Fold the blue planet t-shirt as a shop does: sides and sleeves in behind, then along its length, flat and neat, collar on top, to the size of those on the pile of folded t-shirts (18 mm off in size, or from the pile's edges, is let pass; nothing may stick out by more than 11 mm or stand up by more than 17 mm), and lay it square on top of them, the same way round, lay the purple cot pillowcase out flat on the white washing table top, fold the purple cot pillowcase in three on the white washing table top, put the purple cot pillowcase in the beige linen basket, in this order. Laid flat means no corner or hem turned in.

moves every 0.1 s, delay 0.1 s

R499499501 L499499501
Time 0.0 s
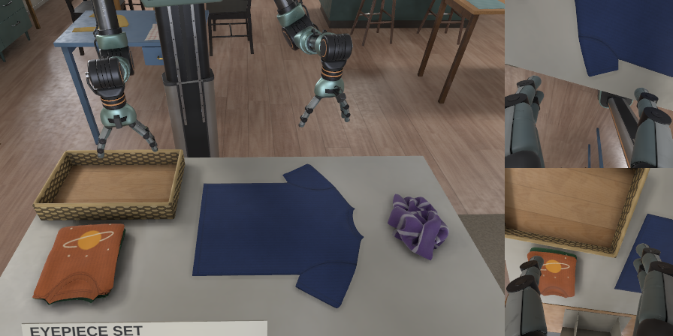C541 R411659453500600500597500526126t500425646i512574647m488574647e391626526 L557658489500600500403500474126t500575645i512426647m488426647e541617565

B502502499
B508508495
B516516490
B524524485
B532532481
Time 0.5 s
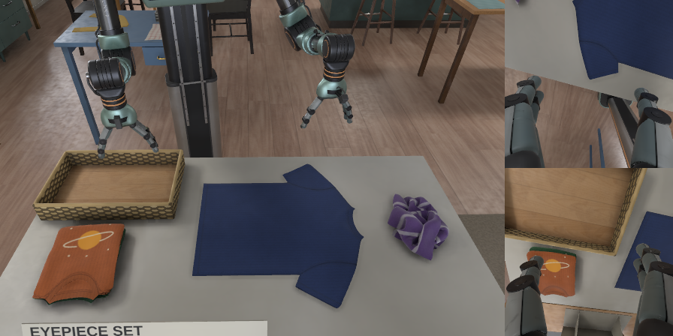C541 R412658451500600500597500524126t500425646i512574647m488574647e394626524 L559657485500600500403500476126t500575645i512426647m488426647e544617562

B539538477
B544543473
B548546470
B550548469
B551549469
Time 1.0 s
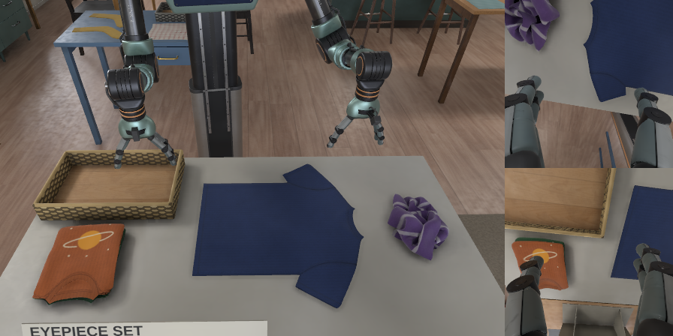C541 R428658438500600500599500515126t500425646i512574647m488574647e414626513 L577658458500600500401500485126t500575645i512426647m488426647e566617538

B550548470
B548547470
B544543473
B541540475
B534534479
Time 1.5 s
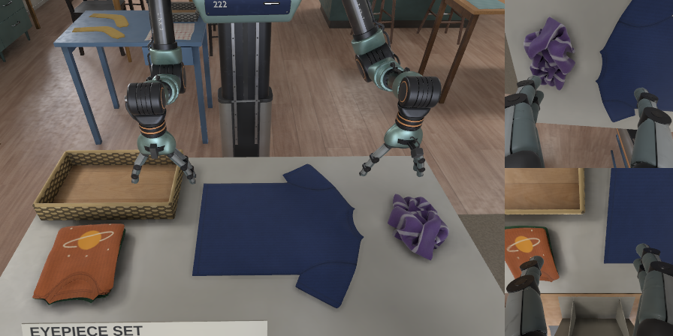C541 R443658421500600500600500505126t500425646i512574647m488574647e437626498 L593658426500600500400500495126t500575645i512426647m488426647e591617507

B526526483
B519519488
B511511493
hold
hold
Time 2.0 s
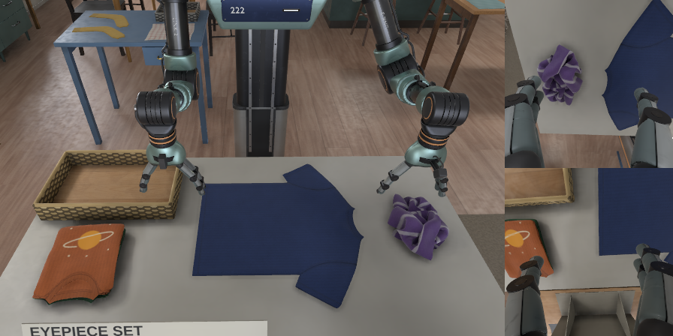C541 R449659413500600500600500500126t500425646i512574647m488574647e448626490 L599658411500600500400500500126t500575645i512426647m488426647e603617489

hold
hold
hold
hold
hold
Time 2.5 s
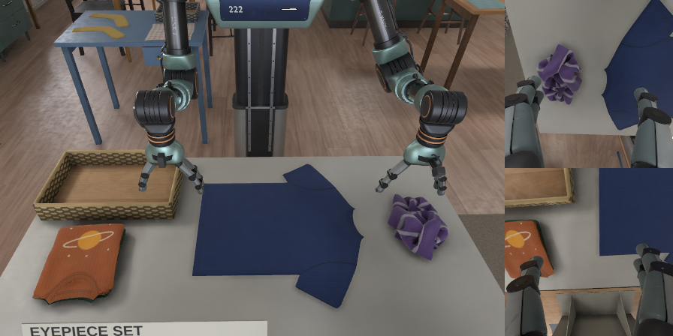C541 R449659414500600500600500501126t500425646i512574647m488574647e448626489 L599658412500600500400500500126t500575645i512426647m488426647e603617489

hold
hold
hold
R500499499500503500500t500503500i500497500m500497500 L496499498500503500500t500497500i500504500m500504500
R502500497500507500500t500512500i500489500m500489500 L493500494500507500500t500488500i500512500m500512500
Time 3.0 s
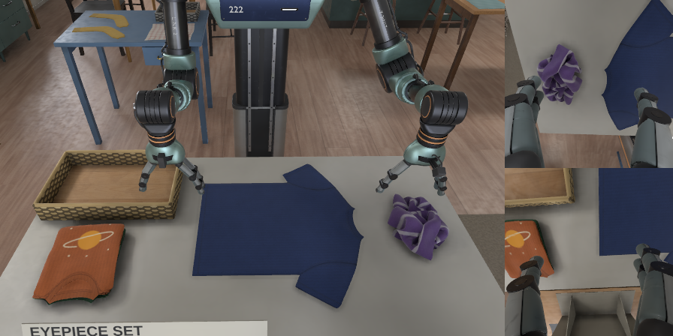C541 R449658414500600500600500500126t500425646i512574647m488574647e448626489 L599658412500600500400500500126t500575645i512426647m488426647e603617489

R503500495500509500500i500488500m500488500 L490500491500509500500t500488500i500512500m500512500
R503500495500510500500t500510499i500489499m500489499 L488500491500510500500t500490500i500511500m500511500
R503500495500511500500t500507499i500490499m500490499 L486499490500511500500t500493500i500511500m500511500
R503500495500512500500t500506500i500489500m500489500 L485500489500512500500t500494500i500511500m500511500
R504500494499513500500t500506500i500488500m500488500 L483500486500513500500t500494500i500511500m500511500
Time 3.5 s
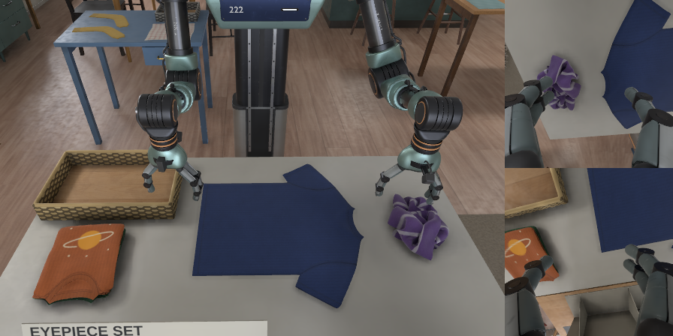C541 R451659411500600501599500483100t500440645i512557646m488557646e450625487 L594658407500600501401500517099t500560646i512444647m488444647e596619484

R505500492499514500500t500506500i500487500m500487500 L482500485500514500500t500494500i500511500m500511500
R505500491500514500500t500507500i500488500m500488500 L480500483499514500500t500493500i500511500m500511500
R505500490500515500500t500508500i500488500m500488500 L480500482499515500500t500492500i500511500m500511500
R506501490500515500500t500509500i500488500m500488500 L478501481500515500500t500491500i500512500m500512500
R507500490499516500500t500509500i500495500m500495500 L477500480500516499500t500491500i500510500m500510500
